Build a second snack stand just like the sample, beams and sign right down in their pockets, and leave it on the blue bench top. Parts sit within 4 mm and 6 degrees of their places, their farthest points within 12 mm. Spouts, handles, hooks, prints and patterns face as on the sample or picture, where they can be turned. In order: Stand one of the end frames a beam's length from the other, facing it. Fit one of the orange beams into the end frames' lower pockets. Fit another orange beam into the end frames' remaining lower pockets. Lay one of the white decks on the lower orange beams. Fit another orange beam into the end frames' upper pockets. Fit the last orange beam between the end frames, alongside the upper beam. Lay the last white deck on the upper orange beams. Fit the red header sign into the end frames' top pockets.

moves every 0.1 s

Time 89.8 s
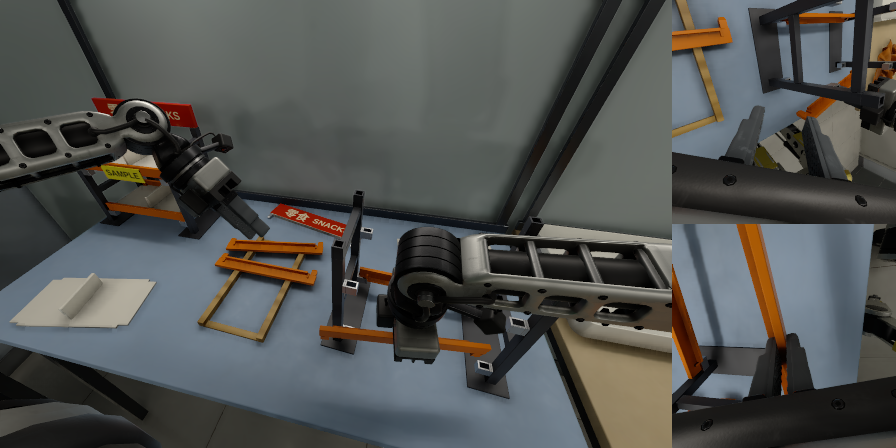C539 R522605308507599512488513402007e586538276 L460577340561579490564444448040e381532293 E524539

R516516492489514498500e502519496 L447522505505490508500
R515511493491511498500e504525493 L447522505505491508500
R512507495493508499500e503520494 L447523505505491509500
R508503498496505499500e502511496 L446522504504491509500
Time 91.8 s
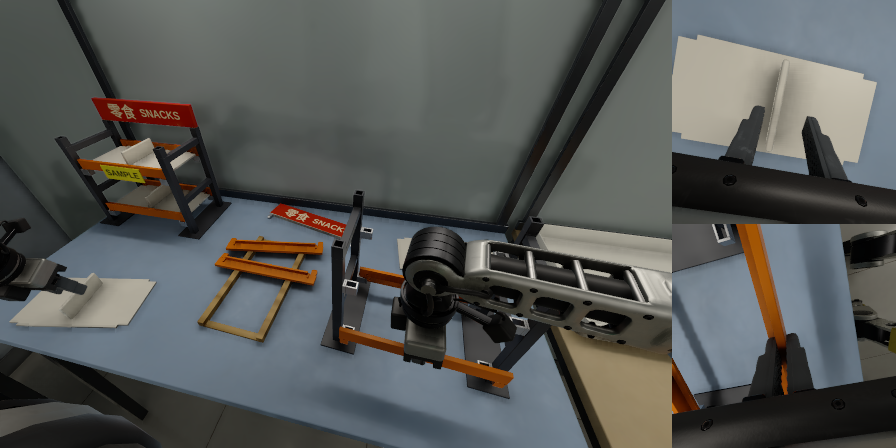C539 R529610305510599498473501404007e587548273 L351621345501593537600500497040e374523275 E524539

L494502500
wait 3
L500500500
R500500502 L500501500
R501501505 L500504501
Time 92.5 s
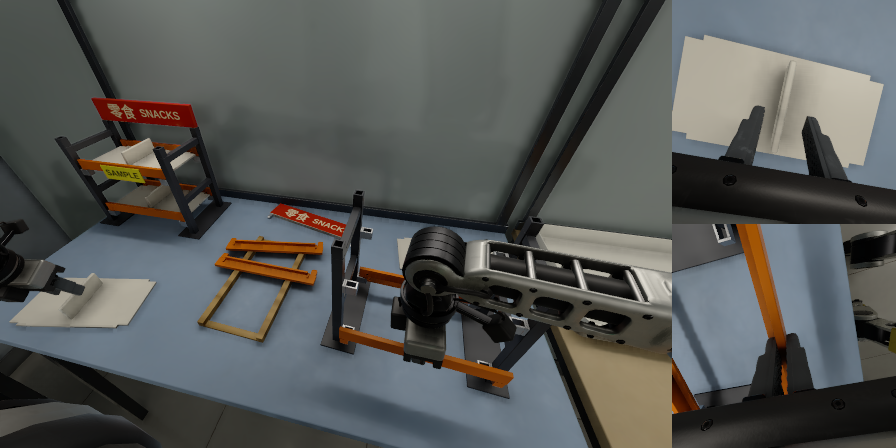C539 R529610306510599498473501404007e587548274 L350621345500593537600500498040e374523275 E524539

R502503509 L500509504
R504506515 L499514506
R505508518 L500518507
R505510518 L500518507
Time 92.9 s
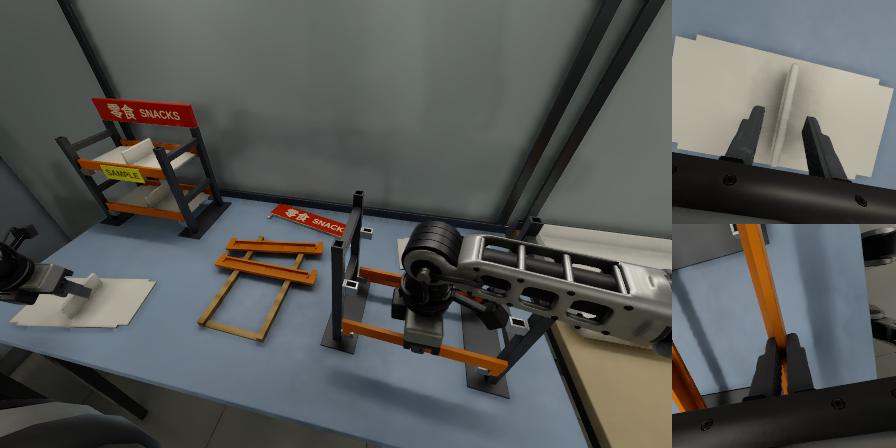C539 R530612311510599497473500404007e585548274 L350627347501593537600500498040e375527279 E524539

R504512515500499500500 L499515506
R503513510 L499510504
R502513505500500500500 L500505502501500500460
R500512501 L500502501
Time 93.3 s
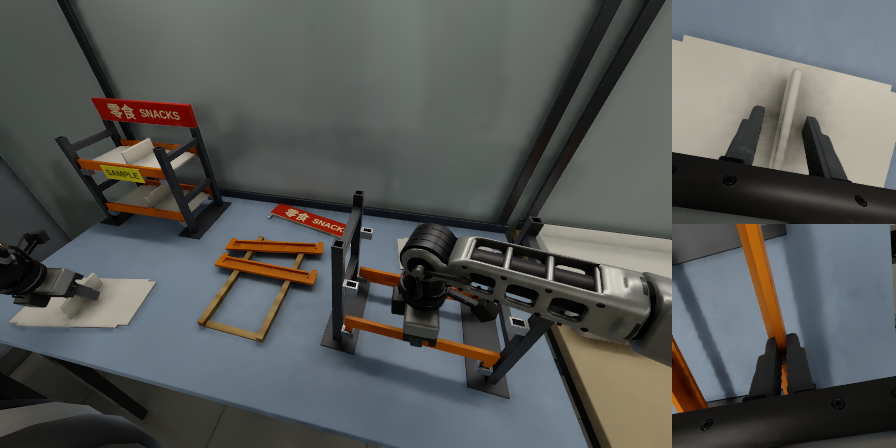C539 R532618316510599497473500404007e583551275 L350632349501593538600500498030e376531283 E524539

R499511500
R501511501
R501510500
R500507500
